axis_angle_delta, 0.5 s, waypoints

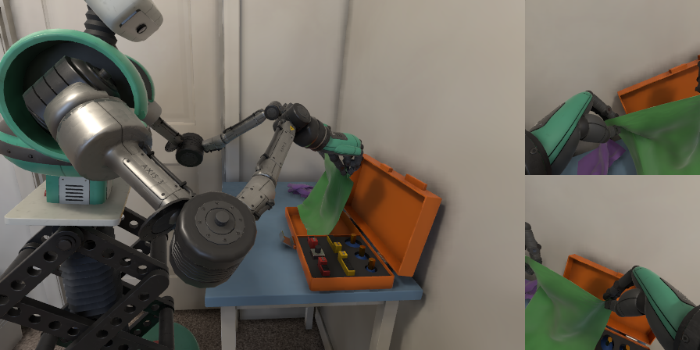R 601 -128 967, 42 25 -87, 90 -21 37, 0, tips 14 38 126, 25 49 125, 7 51 127, -10 43 56, -22 41 51. L 652 52 957, 30 -37 -88, -92 15 -38, 0, tips 14 -38 126, 25 -49 125, 6 -52 127, -10 -43 56, -22 -42 51. Base. Camera 180 -727 1175, 30 90 -31, 95 -30 3

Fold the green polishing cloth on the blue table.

right position: 0.1 -0.1 -0.2; rotation: 0.38 0.90 -0.23 0.4; thumb: 0.1 1.5 -0.5; index: -0.3 -0.7 -0.3; middle: -0.1 -0.8 -0.4; ring: 0.0 0.0 0.0; little: 0.0 0.0 0.0
left position: 0.1 0.0 0.0; rotation: 0.06 0.96 0.27 0.4; thumb: 0.1 -1.5 -0.5; index: -0.3 0.7 -0.3; middle: -0.1 0.8 -0.4; ring: 0.0 0.1 0.0; little: 0.0 0.0 0.0
base: 0.0 0.0 0.0
